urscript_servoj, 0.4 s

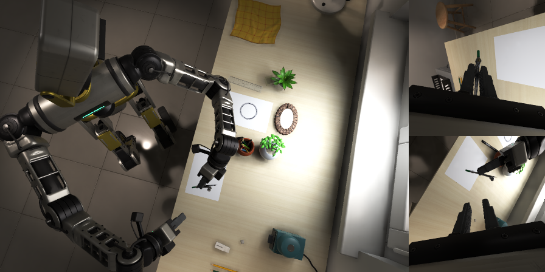R joints 84 0 -46 52 -94 97 -138, 537 66 1022, -9 58 -81, -10 80 59, 23. L joints 34 43 -17 108 -100 83 -126, 479 183 898, 31 -63 -72, -20 69 -69, 11. Torso joints 324. Camera 481 195 1803, -17 9 -98, 50 86 0
servoj([1.4741, 0.0042, -0.8077, 0.9003, -1.6465, 1.6897, -2.4008]) # right
rq_move(203) # right
servoj([0.5877, 0.7549, -0.3042, 1.8846, -1.7475, 1.4567, -2.2015]) # left
rq_move(229) # left
set_torso([0.324])

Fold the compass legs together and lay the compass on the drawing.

servoj([1.4905, 0.0141, -0.8005, 0.8959, -1.6361, 1.7085, -2.4021]) # right
servoj([0.3564, 0.8827, -0.0616, 1.9342, -1.6202, 1.4101, -2.0455]) # left
rq_move(255) # left
set_torso([0.325])
